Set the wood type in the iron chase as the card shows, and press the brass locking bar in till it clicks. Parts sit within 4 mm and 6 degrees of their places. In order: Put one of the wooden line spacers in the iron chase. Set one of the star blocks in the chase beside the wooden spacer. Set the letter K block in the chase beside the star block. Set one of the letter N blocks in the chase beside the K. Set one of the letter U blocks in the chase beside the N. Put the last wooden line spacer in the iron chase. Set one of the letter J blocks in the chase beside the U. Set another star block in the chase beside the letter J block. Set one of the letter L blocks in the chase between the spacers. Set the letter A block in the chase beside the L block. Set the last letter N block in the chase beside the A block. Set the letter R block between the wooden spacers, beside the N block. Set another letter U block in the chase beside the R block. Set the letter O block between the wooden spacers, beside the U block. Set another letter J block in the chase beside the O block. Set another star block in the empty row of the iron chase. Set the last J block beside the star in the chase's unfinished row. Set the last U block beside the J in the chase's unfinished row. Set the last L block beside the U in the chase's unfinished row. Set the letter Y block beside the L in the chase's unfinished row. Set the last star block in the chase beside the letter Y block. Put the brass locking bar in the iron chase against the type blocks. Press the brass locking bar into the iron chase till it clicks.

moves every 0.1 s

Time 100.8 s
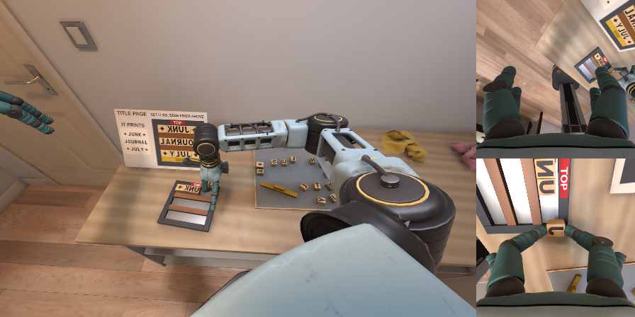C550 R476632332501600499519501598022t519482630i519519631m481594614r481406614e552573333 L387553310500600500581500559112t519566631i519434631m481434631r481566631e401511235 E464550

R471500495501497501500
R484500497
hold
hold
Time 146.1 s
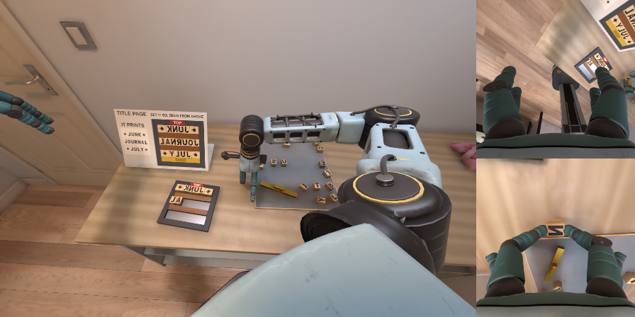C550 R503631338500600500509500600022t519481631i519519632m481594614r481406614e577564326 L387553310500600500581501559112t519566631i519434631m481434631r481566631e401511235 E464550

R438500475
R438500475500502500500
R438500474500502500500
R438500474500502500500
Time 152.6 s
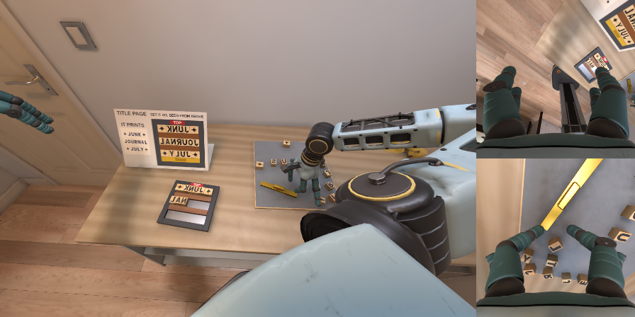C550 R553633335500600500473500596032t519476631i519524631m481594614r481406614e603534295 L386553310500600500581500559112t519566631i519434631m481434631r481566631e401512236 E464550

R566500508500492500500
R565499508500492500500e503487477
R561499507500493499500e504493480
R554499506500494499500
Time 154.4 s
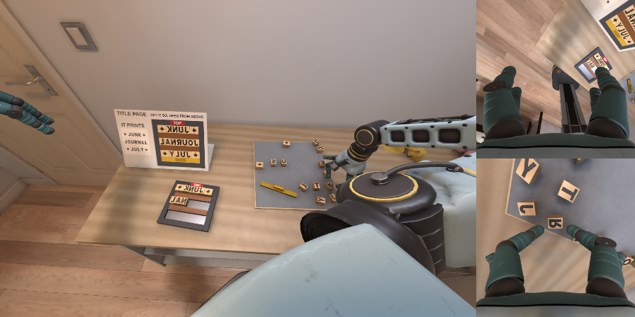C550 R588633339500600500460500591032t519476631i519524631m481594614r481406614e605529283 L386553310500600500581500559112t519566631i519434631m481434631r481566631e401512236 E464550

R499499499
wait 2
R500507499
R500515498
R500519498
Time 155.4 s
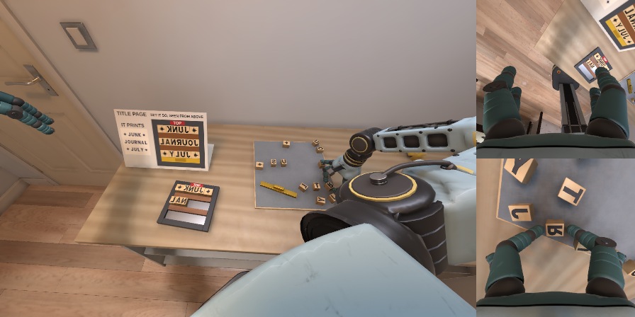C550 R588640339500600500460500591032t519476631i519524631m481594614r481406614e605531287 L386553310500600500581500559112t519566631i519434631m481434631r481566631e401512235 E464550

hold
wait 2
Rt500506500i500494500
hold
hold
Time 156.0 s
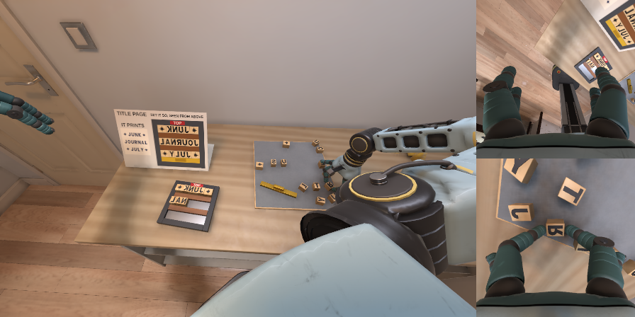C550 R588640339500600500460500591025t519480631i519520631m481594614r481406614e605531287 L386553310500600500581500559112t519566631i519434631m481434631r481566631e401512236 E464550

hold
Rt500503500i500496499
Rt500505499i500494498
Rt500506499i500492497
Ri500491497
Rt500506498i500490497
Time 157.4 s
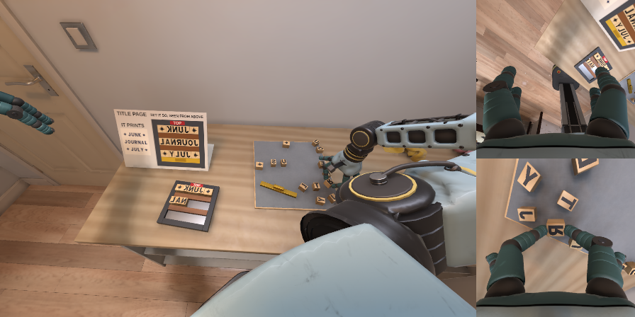C550 R583632339500600500453500588022t519482631i519519631m481594614r481406614e604528284 L386553310500600500581500559112t519566631i519434631m481434631r481566631e401512236 E464550

R440491491500469500500
R434498491500465500500e498513522
R432500490500464500500e498519527
R432500490500464501500
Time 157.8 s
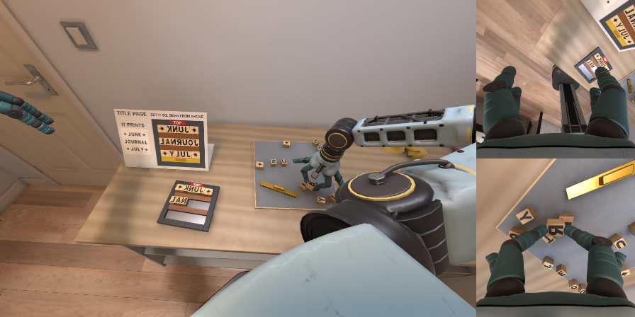C550 R562630336501600500422501563022t519482631i519519631m481594614r481406614e604531290 L386553310500600500581500559112t519566631i519434631m481434631r481566631e401512236 E464550

R432500489500464501500
R432500489500464501500
R431500489500464501500
R431500490500464501500
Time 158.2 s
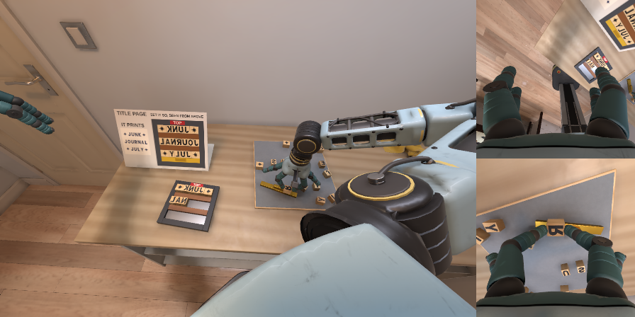C550 R539631333500600500403501524022t519482631i519519631m481594614r481406614e600541303 L386553310500600500581501559112t519566631i519434631m481434631r481566631e401512236 E464550

R431500490500464501500
R432500490500464501500
R432500489500464501500
R431500489501464501500
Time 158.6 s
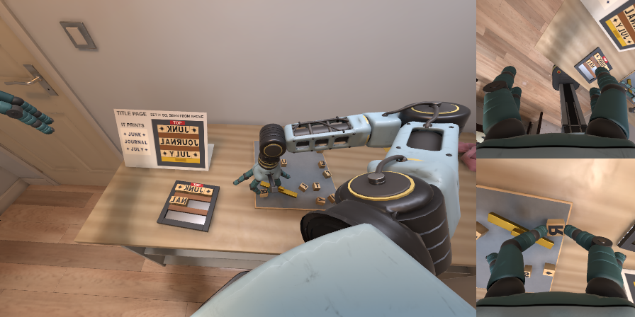C550 R515631329500600499402500481022t519482631i519519631m481594613r481406614e588557319 L387553310500600500581501559112t519566631i519434631m481434631r481566631e401511235 E464550

R431500489501464501500e441541534
R431500489501464501500e436534530
R432500489500464500500
R432500489501464500500
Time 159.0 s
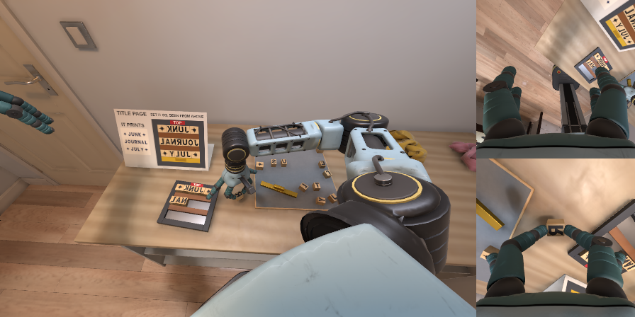C550 R491631326500600499419500441022t519482631i519519631m481594614r481406614e567570330 L387553310500600500581501559112t519566631i519434631m481434631r481566631e401511235 E464550

R432500490501464501500
R432500489501464501500
R433500490500464501500
R438500490500467501500
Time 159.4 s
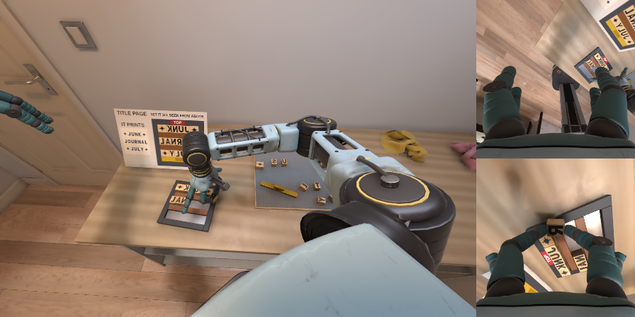C550 R471631323501600500447500415022t519482631i519519631m481594614r481406614e543576333 L387553310500600500581500559112t519566631i519434631m481434631r481566631e401511235 E464550

R444500491500470501500
R457500493501477501500
R469500495501483501500
R483500497500491502500
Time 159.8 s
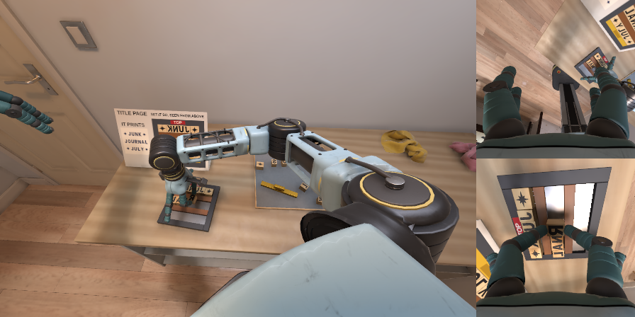C550 R453632321501600500479500402022t519482631i519519631m481594614r481406614e527576331 L387553309500600500581500559112t519566631i519434631m481434631r481566631e402511235 E464550

R493500499500496502500
hold
hold
hold
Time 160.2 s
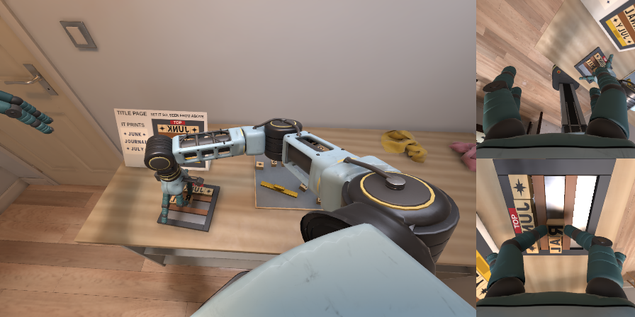C550 R449632320500600500484500401022t519482631i519519631m481594614r481406614e525576331 L387553309500600500581500559112t519566631i519434631m481434631r481566631e401511235 E464550

hold
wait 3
R502500499
hold
hold
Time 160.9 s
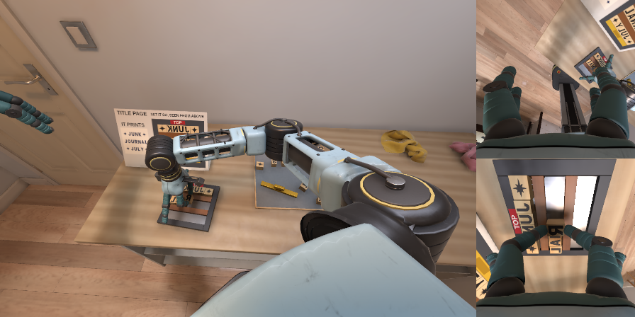C550 R449632320500600500484500401022t519482631i519519631m481594614r481406614e526576331 L387553309500600500581500559112t519566631i519434631m481434631r481566631e401511235 E464550

hold
R501505500500499500500
R501510500
R501514500
R500515500
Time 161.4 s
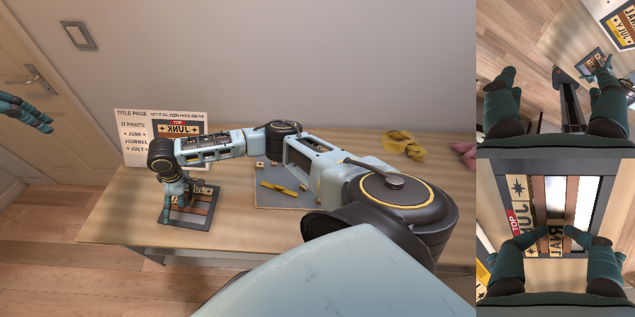C550 R450635321500600500485500401022t519482631i519519631m481594614r481406614e526577331 L387553309500600500581500559112t519566631i519434631m481434631r481566631e401511235 E464550

R500514500
R500511499
R499507499
R498504500
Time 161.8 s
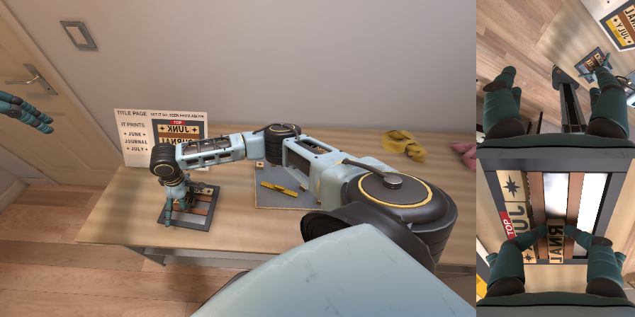C550 R449639321500600500485500401022t519482631i519519631m481594614r481406614e525578330 L387553309500600500581500559112t519566631i519434631m481434631r481566631e401511235 E464550

hold
hold
hold
Rt500493500i500506500
Rt500488500i500507500
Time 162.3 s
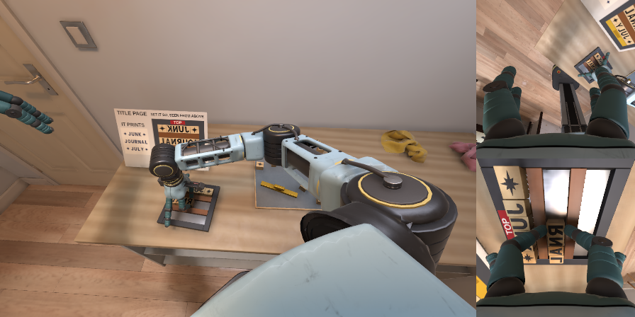C550 R449640321500600500485500401023t519480631i519520631m481594614r481406614e525579330 L387553309500600500581500559112t519566631i519434631m481434631r481566631e401511235 E464550

Rt500488499
Rt500495500
Rt500503500i500500499
Rt500506500i500499500
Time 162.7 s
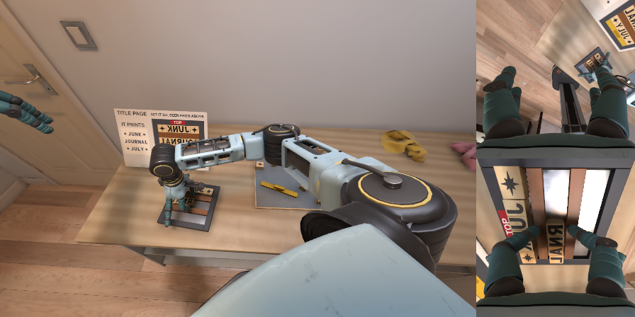C550 R449639321500600500485500401040t519470631i519526631m481594614r481406614e525579330 L387553309500600500581500559112t519566631i519434631m481434631r481566631e401511235 E464550

hold
Ri500499500
hold
hold
R501490499
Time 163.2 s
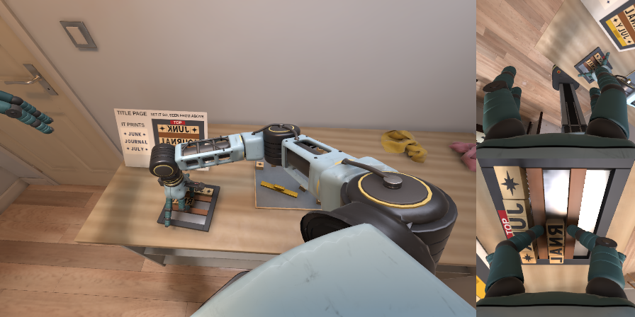C550 R449639321500600500485500401033t519476631i519524631m481594614r481406614e525579330 L387553309500600500581500559112t519566631i519434631m481434631r481566631e401511235 E464550

R503481500
R516478507500499500500
R532481515500498500500
R547488522500497500500e545488511
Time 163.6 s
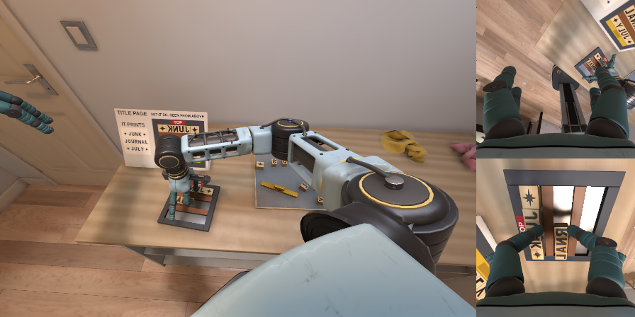C550 R453633323499600500486500401033t519476631i519524631m481594614r481406614e530576332 L387553309500600500581500559112t519566631i519434631m481434631r481566631e402511235 E464550

R556494526e553487509
R560498528500497499500
R561500529500497499500
R561500529500497499500
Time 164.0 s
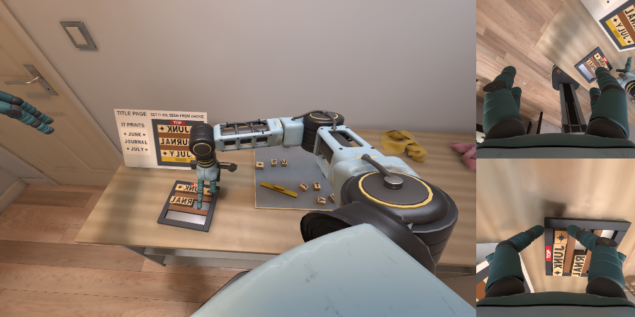C550 R475632334499600500490500401033t519476631i519524631m481594614r481406614e549572334 L387553309500600500581500559112t519566631i519434631m481434631r481566631e401511235 E464550

R561500529500497499500
R561500528500497499500
R561500529500497499500
R561500529500497499500
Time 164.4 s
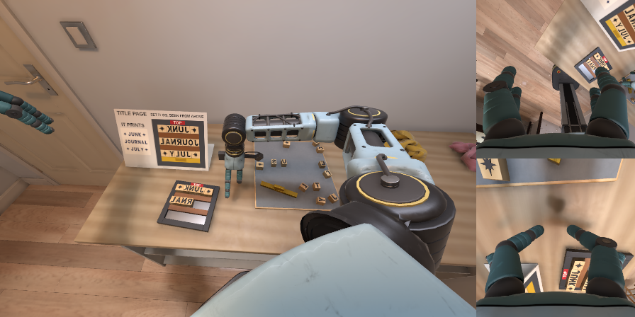C550 R493632343499600500493500400033t519476631i519524631m481594614r481406614e569567330 L387553310500600500581500559112t519566631i519434631m481434631r481566631e401511235 E464550

R561500529500497499500
R560500528500497499500
R560500528500497500500
R560500528500497500500
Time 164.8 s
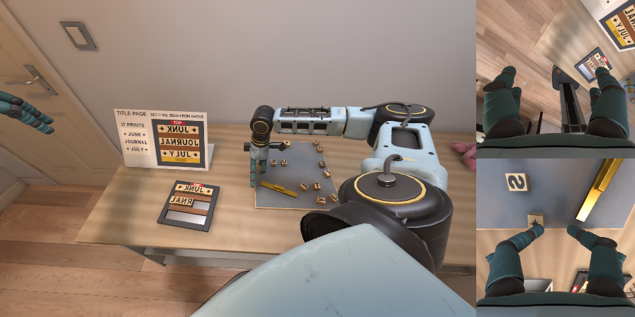C550 R517633354499600500497500400033t519476631i519524631m481594614r481406614e583560323 L387553310500600500581500559112t519566631i519434631m481434631r481566631e401511235 E464550

R559500527
R555500525500498499500
R548499522501498499500
R537499517501498499500
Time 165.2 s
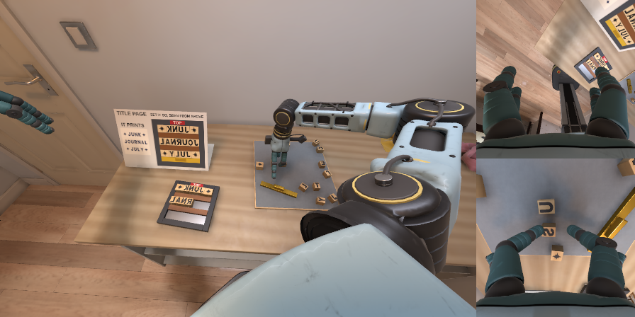C550 R535633363499600500500500400033t519476631i519524631m481594614r481406614e590554317 L387553310500600500581500559112t519566631i519434631m481434631r481566631e401511235 E464550

R526499512
R515499506
hold
hold
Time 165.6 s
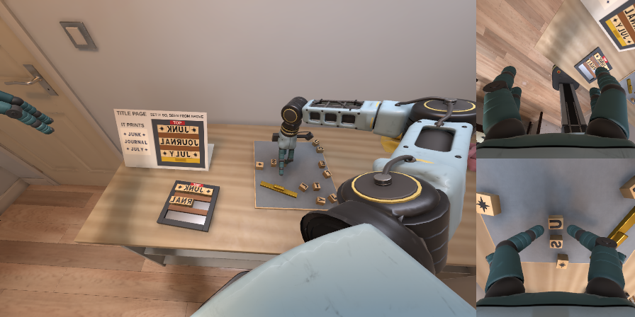C550 R540633366500600500501500400033t519476631i519524631m481594614r481406614e592552315 L386553310500600500581500559112t519566631i519434631m481434631r481566631e401511235 E464550

hold
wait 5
R498499498
hold
hold
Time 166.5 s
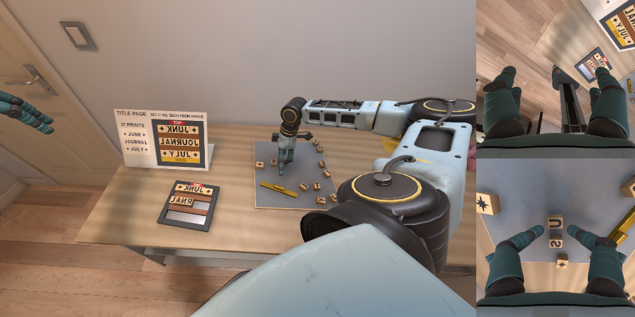C550 R540633366500600500501500400033t519476631i519524631m481594614r481406614e592552315 L387553310500600500581500559112t519566631i519434631m481434631r481566631e401511235 E464550

hold
hold
R500507498500498500500
R499515498500496500500
R499519498
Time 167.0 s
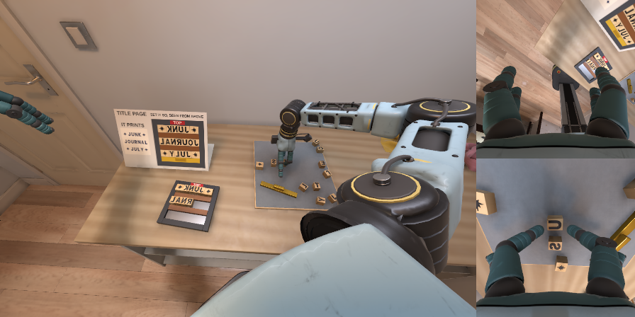C550 R540636366500600500504500400033t519476631i519524631m481594614r481406614e592553316 L387553310500600500581500559112t519566631i519434631m481434631r481566631e401511235 E464550

R499516499
R500510499
hold
hold
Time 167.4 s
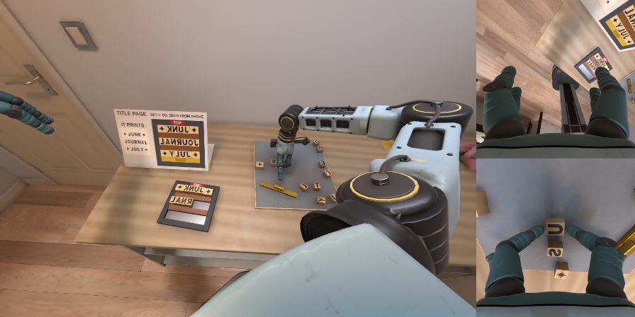C550 R540640366500600500504500400033t519476631i519524631m481594614r481406614e591555317 L387553310500600500581500559112t519566631i519434631m481434631r481566631e401511235 E464550

hold
Rt500506500i500494500
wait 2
Rt500502500i500497500
Rt500503500i500496500
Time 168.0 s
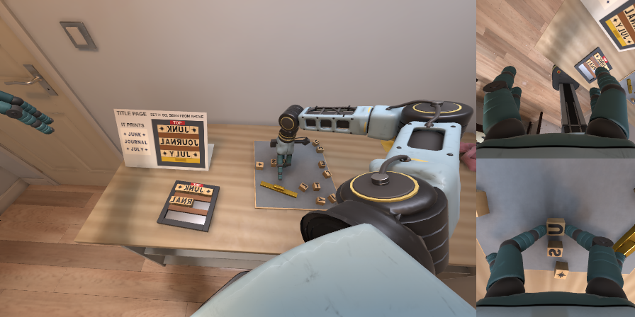C550 R540640366500600500504500400024t519480631i519520631m481594614r481406614e591555317 L387553310500600500581500559112t519566631i519434631m481434631r481566631e401511235 E464550

Rt500505500i500494499
Rt500506500i500492499
Rt500506499i500491498
Rt500506498i500490497
Rt500506497i500491497
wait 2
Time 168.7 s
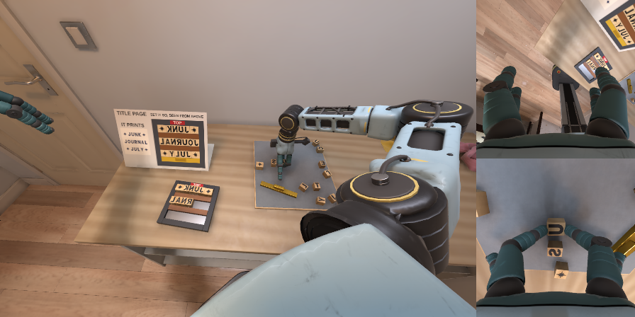C550 R540640366500600500504500400022t519482631i519520632m481594614r481406614e591555317 L387553310500600500581500559112t519566631i519434631m481434631r481566631e401511235 E464550

hold
R500490499
R498481498
R488474493
